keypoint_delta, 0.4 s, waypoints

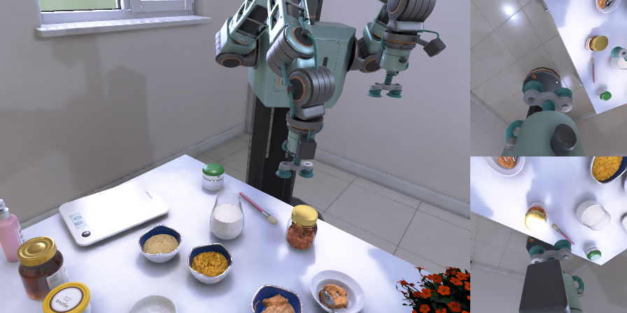R 149 362 594, 0 100 1, -99 0 -11, 40. L 348 218 716, 0 100 0, -99 0 -11, 40. Camera 534, 3 48 88, 100 -6 0

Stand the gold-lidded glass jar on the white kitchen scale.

R513556485501499499501499499 L500500500
